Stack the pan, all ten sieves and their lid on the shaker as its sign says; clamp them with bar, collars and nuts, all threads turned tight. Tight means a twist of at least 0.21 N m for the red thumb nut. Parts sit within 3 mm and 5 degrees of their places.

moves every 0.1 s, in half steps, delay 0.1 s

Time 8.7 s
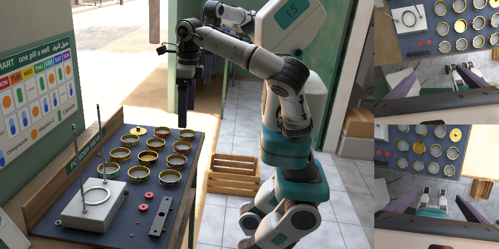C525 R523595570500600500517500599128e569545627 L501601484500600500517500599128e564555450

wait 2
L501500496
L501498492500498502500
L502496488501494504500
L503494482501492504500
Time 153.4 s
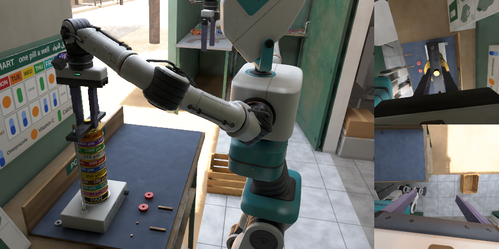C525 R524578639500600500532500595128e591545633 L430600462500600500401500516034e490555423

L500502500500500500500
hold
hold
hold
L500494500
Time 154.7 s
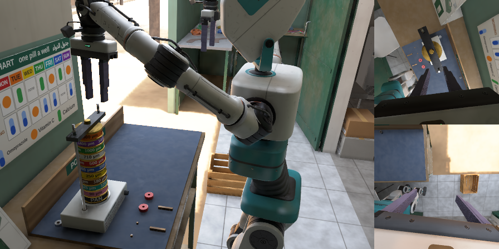C525 R524578639500600500532500595128e591545633 L435585481498600495410500543044e489546437

L523508603493546505500
L519514605493546505500
L513526604495548507500e496498562
L505540600495548507500e494504558
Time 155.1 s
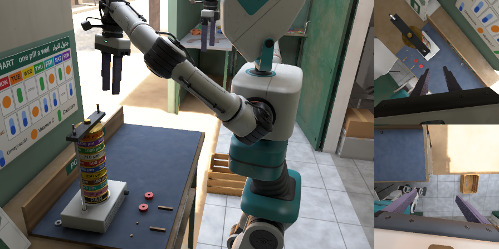C525 R524578639500600500532500595128e591545633 L439588504491599490430501572044e487545450

L495556590497548508500e487516551
L486568583497546506500e483526544
L478580569499542506500e480532535
L472586560499538506500
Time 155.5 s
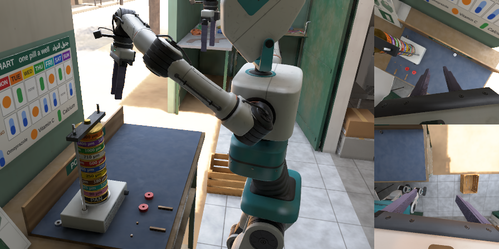C525 R524578639500600500532500595128e591545633 L438601523483598492460501592044e485548462

L467592551499536506500
L466594547501534506500
L466594545501532504500
L466594545501532504500e482546525
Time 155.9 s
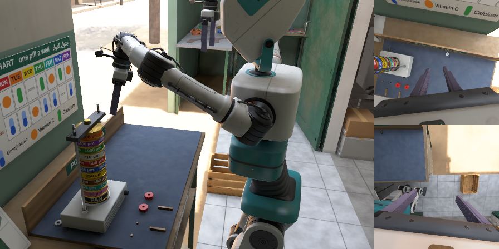C525 R524578639500600500532500595128e591545633 L431621534477597496486500599044e479557469

L464594543501532506500e485544528
L465594541501528506500
L464596534501522504500
L463598528502518502500
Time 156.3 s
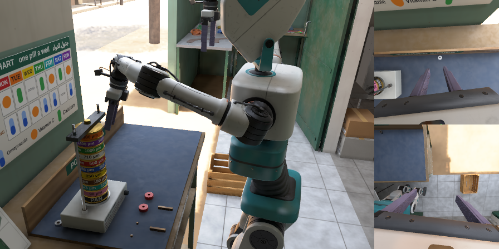C525 R524578639500600500532500595128e591545633 L423642544474597502508500600044e476568475

L462598522502512502500
L461596516502508502500
L468580511
L475560504500500502500e508540526
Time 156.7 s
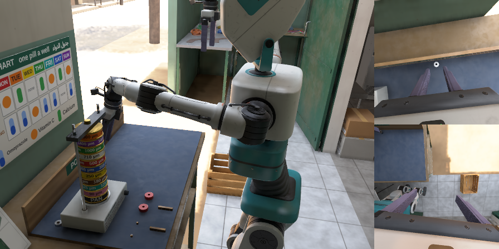C525 R524578639500600500532500595128e591545633 L416661548474596505516500599044e475584483

L486532502e507518517
hold
hold
hold
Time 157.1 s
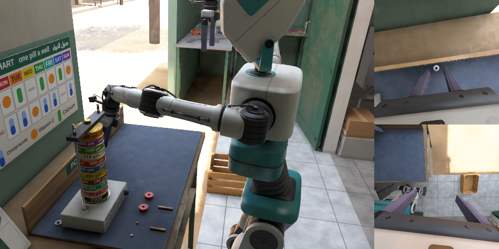C525 R524578639500600500532500595128e591545633 L413669548473596504517500599044e476590487

L494514499
L490530500
L489536502
L489530502
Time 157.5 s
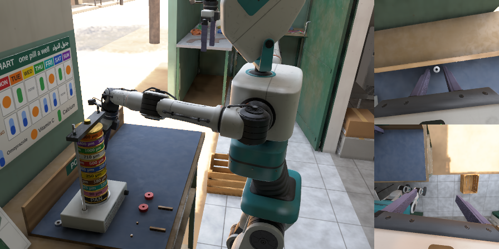C525 R524578639500600500532500595128e591545633 L412672548473596504516500599044e476592488

L494516501
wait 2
L500500500500500500460
L500500500500500500460
L500500500500500500460
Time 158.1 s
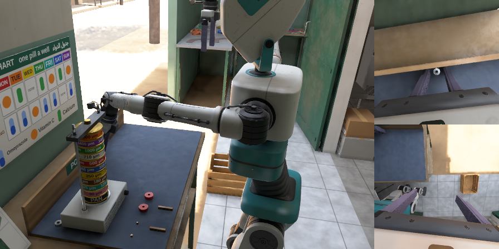C525 R524578639500600500532500595128e591545633 L410676549473596504517500599044e477596491

hold
L500500500500500500462
hold
L502496500
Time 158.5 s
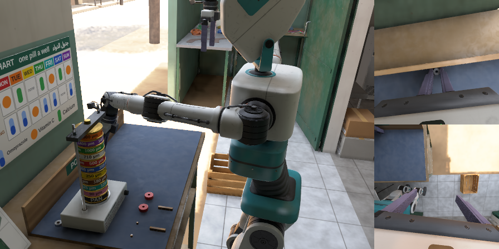C525 R524578639500600500532500595128e591545633 L410676549473596504517500599020e477596491

L508472499
L515444494500498500500
L524420488500492500500
L534406481500486500500e491422458
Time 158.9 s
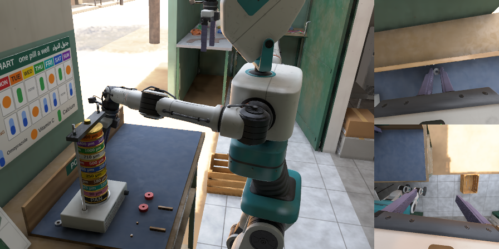C525 R524578639500600500532500595128e591545633 L413668548473596504515500599020e476591487

L537402474500478498500e498418461
L540404468500470498500
L541406464500466498500
L541406464498466498500
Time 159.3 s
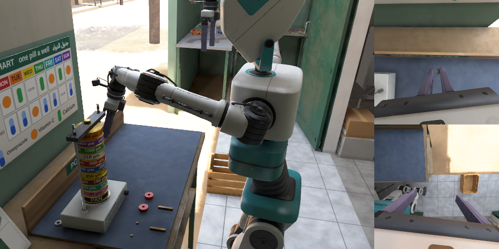C525 R524578639500600500532500595128e591545633 L421647542472596500497499600020e475574478

L541406462498466498500
L539406462498464498500e520442479
L536406457500460498500e523440482
L534406453500458500500
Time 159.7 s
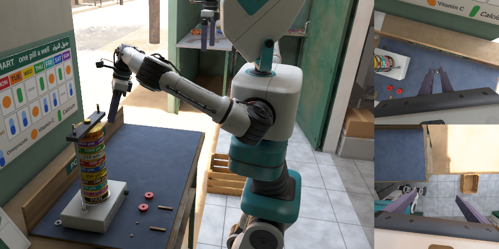C525 R524578639500600500532500595128e591545633 L429626534473596492471500596020e478561471

L529408448498458500500
L523410445498456498500
L518412440500452498500
L513416435500448500500e525462486
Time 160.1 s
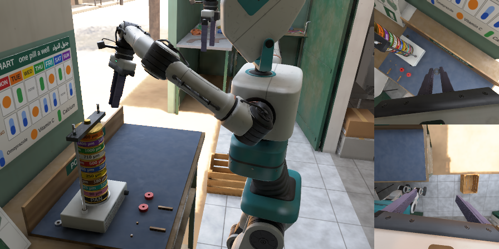C525 R524578639500600500532500595128e591545633 L435609524477596485445500584020e483551467

L510418429498446500500e524464488
L507422424498448500500e520472487
L500438415498448500500e514482476
L494456406500448500500e508490465
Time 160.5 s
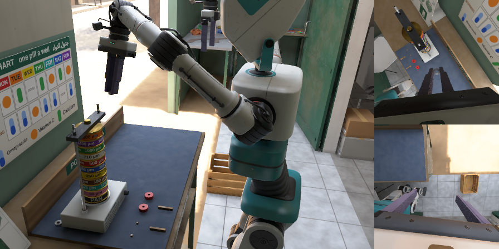C525 R524578639500600500532500595128e591545633 L437591509484596478417500556020e488544463

L486482402500456500500e502498454
L481502406498464500500e498504451
L484510424498474500500
L489508447500482500500
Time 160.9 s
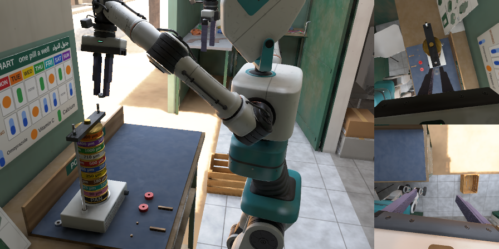C525 R524578639500600500532500595128e591545633 L434586486494596473403500523020e488543453

L492504472500490500500
hold
hold
hold
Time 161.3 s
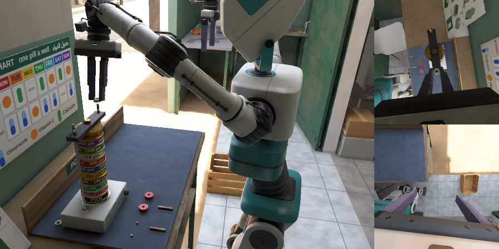C525 R524578639500600500532500595128e591545633 L433587481496596473401500516020e488544449

hold
hold
L502508500
L504516501
L502516500
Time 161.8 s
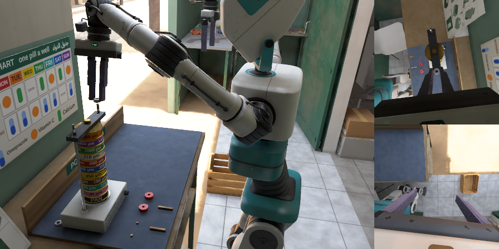C525 R524578639500600500532500595128e591545633 L433587481496596473401500517020e488544449

L500512500
L500508502
hold
hold
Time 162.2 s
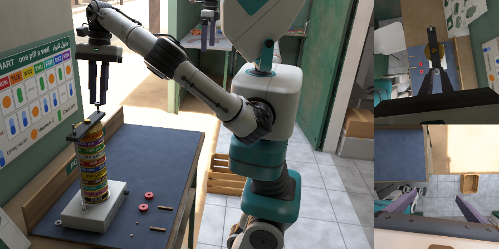C525 R524578639500600500532500595128e591545633 L433590481495596473401500517020e487545447

hold
L500514500
L500528500
L500532500
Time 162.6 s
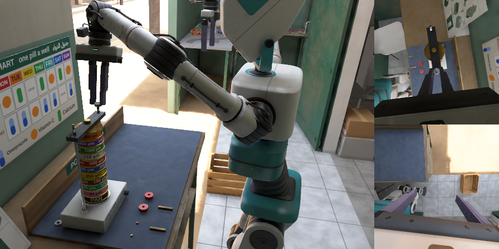C525 R524578639500600500532500595128e591545633 L433590481495596473401500517019e487545447

L500526500
L502514500
hold
hold
